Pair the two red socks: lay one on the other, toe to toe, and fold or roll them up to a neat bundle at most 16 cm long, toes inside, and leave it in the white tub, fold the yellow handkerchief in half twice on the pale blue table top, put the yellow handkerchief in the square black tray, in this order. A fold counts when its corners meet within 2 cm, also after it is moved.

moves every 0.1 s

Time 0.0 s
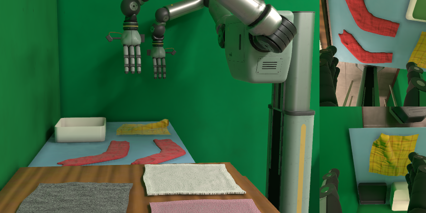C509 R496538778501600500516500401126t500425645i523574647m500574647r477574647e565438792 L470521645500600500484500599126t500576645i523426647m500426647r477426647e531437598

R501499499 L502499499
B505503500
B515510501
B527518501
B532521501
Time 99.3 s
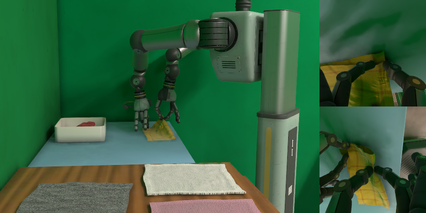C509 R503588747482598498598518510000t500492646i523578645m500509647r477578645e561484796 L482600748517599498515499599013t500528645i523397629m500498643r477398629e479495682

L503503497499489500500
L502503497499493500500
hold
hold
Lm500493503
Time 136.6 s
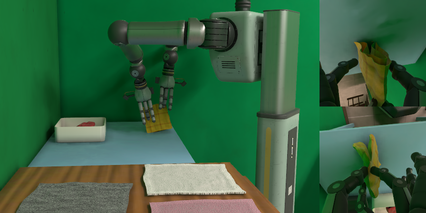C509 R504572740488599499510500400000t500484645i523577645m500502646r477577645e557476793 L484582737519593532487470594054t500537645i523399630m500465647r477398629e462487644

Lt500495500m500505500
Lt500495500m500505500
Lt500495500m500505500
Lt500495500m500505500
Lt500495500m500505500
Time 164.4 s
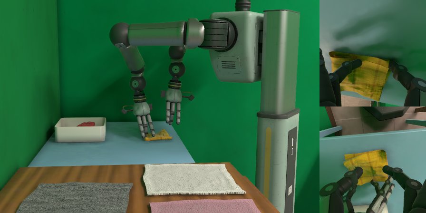C509 R510584703488599499510500400037t500472645i523603629m500527646r477603629e536482768 L480600709512599497474506596053t500541645i523405635m500469646r477405635e463489648

Lt500514500i500496496m500481500r500493494
Lt500515500i500496497r500496496
Lt500513500m500494500r500496496
L500500501496500500500t500510499r500496497
L500498502492501498500i500496496
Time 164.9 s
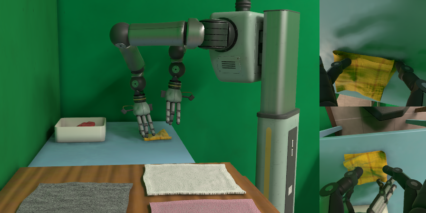C509 R510584703488599499510500400037t500472645i523603629m500527646r477603629e536482768 L480600709512599496474507596086t500555645i523401633m500451646r477400632e463489650

L501499502493501498500t500503500i500496496
Lt500501500r500499499
L501501499t500500501
L501499499500500500500t500499501
Lt500498501
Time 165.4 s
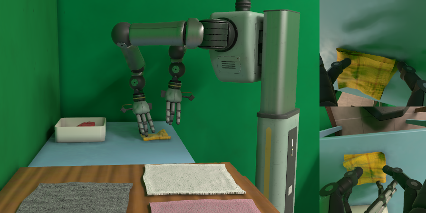C509 R510584703488599499510500400037t500472645i523603629m500527646r477603629e536482768 L480599710513599491475512596088t500557645i523401633m500451647r477397629e464488653

Lt500497500
Lt500496500
L501500500t500496500
Lt500496500
L501498500t500496500
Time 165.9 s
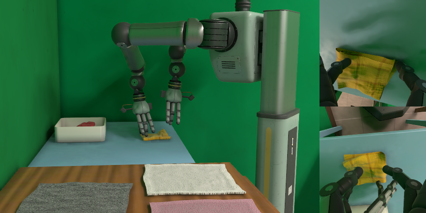C509 R510584703488599499510500400037t500472645i523603629m500527646r477603629e536482768 L480599710513599491475512596084t500553645i523401633m500451647r477397629e464488653

L501496500
L501491501
L501485502501501500500t500500501
L501481505503502501500t500501500
L501479508506503502500
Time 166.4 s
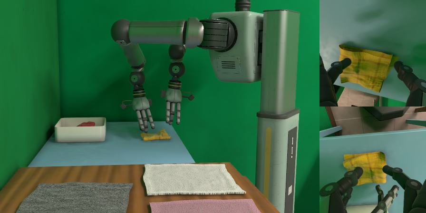C509 R510584703488599499510500400037t500472645i523603629m500527646r477603629e536482768 L480593711513599493476510597082t500551645i523401633m500451647r477397629e463485652

L501481509506504501500
L501488507504503501500
L500493506503502501500
hold
hold
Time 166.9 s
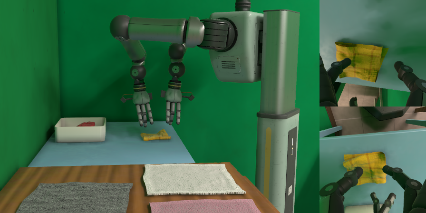C509 R510584703488599499510500400037t500472645i523603629m500527646r477603629e536482768 L480587714511599500481503598083t500551645i523401633m500451647r477397629e463482649

hold
L502500498t500503500m500496500
L502502495t500507500m500493500
L502504491500499500500t500510500m500490500
L503505489t500511500m500489500
L503506487500499500500t500513500m500489500
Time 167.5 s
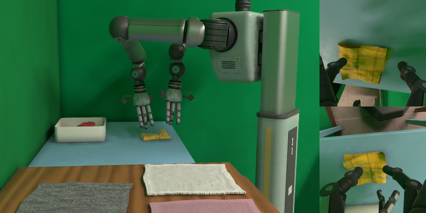C509 R510584703488599499510500400037t500472645i523603629m500527646r477603629e536482768 L480589711511599500480503598101t500560645i523401633m500441647r477397629e462483646

L502506487500499500500t500511500m500489500
L502507488500499500500t500510500m500491500
L502508490500499500500
L502508493
L502508496
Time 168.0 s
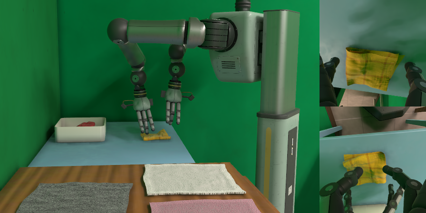C509 R510584703488599499510500400037t500472645i523603629m500527646r477603629e536482768 L481594705511599500478502598126t500573645i523401633m500428647r477397629e461485641

L502506499
L501504501
hold
L501500500
hold
hold
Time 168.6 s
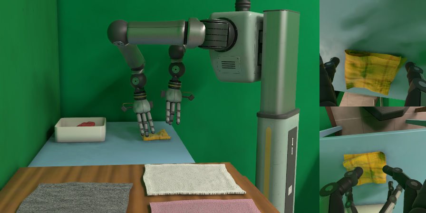C509 R510584703488599499510500400037t500472645i523603629m500527646r477603629e536482768 L481596705511599500478502598126t500574645i523401633m500428647r477397629e461487642

L501501500
L501504500
L502506499
L501507499
L501507500
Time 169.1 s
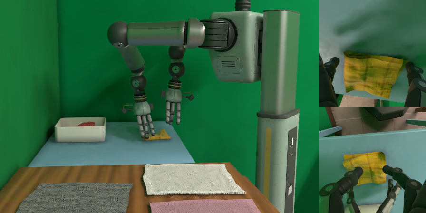C509 R510584703488599499510500400037t500472645i523603629m500527646r477603629e536482768 L481599705511599500478502598126t500574645i523401633m500428647r477397629e461489642

L501505500
hold
hold
hold
L501500500t500496500m500503500
Lt500494500m500505500
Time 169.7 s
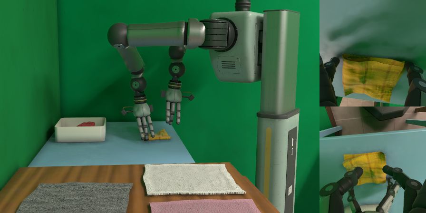C509 R510584703488599499510500400037t500472645i523603629m500527646r477603629e536482768 L481600705511599500478502598126t500573645i523401633m500429647r477397629e461490642

hold
Lt500495500m500504500
L502500500t500496500m500504500
Lt500499501i500496497m500503501
Lt500493502i500498498m500512502r500503503
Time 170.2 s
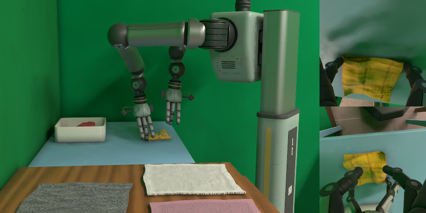C509 R510584703488599499510500400037t500472645i523603629m500527646r477603629e536482768 L481600705511599500478502598114t500568645i523400631m500437647r477397629e461490642

Lt500485503i500502501m500522502r500506505
Lt500481503i500506505m500527501r500506505
Lt500483502i500506505m500518500r500506505
Lt500489500i500506505m500507499r500506505
L501502498t500487498i500507505m500503498r500506505
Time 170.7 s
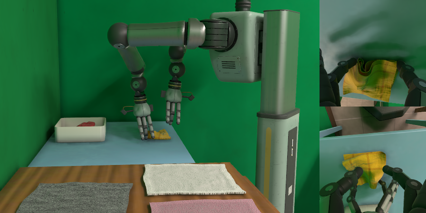C509 R510584703488599499510500400037t500472645i523603629m500527646r477603629e536482768 L481600705511599501478501598075t500555647i523406637m500462648r477406636e461489642

Lt500488498i500506504m500501498r500506504
Lt500489498i500503502r500502502
Lt500492499r500499499
Li500499499r500497498
Lt500495500i500497498m500501500r500495496
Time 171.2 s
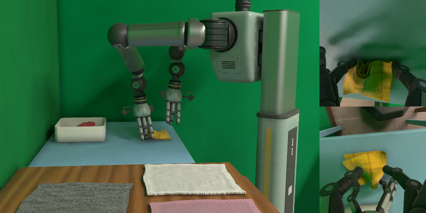C509 R510584703488599499510500400037t500472645i523603629m500527646r477603629e536482768 L481600705511599501478502598064t500545645i523410639m500463647r477409639e461490642

Li500496497r500493495
L501498499i500496497r500493495
L501495498i500496497r500494495
L501491498t500497500i500496497r500495496
L502488497i500496497
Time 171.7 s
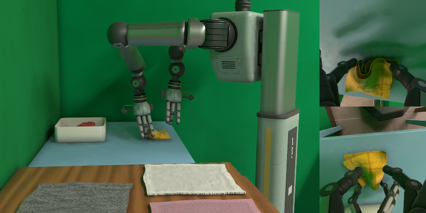C509 R510584703488599499510500400037t500472645i523603629m500527646r477603629e536482768 L481598704511599500478502598060t500541645i523404635m500463647r477403634e461489641

L502486497i500497497
L502484497i500497498r500497498e500489497
L502485496t500499500m500501500e500487497
L502487497i500498499e500491497
L501490498t500501500i500497497m500497500r500496497
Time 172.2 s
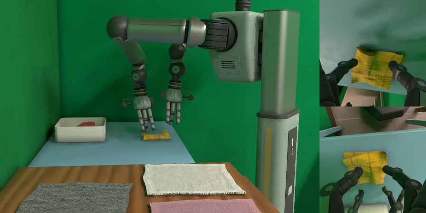C509 R510584703488599499510500400037t500472645i523603629m500527646r477603629e536482768 L481591702511599500478502598058t500540645i523400632m500464647r477401632e461483638

L501493499t500505500m500494500
Lt500508500i500496497m500490500
Lt500511500i500497498m500489500
Lt500512500i500497497m500488500
Lt500512500m500489500
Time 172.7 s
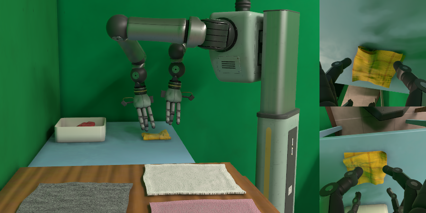C509 R510584703488599499510500400037t500472645i523603629m500527646r477603629e536482768 L481590702511599500478502598084t500551645i523399631m500449647r477397629e461482638

Lt500511500m500489500
Lt500512500i500497497m500489500
hold
Lt500506499
Lm500498499
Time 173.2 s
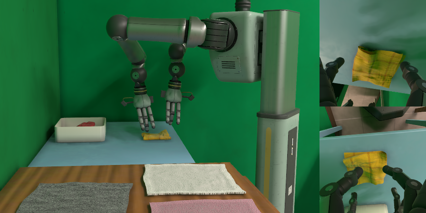C509 R510584703488599499510500400037t500472645i523603629m500527646r477603629e536482768 L481590702511599500478502598109t500564645i523400631m500437647r477397629e461482638

hold
Lt500502500m500499500
Lt500505500m500495500
L501500502t500508500m500492500
L501501504500501500500m500494500
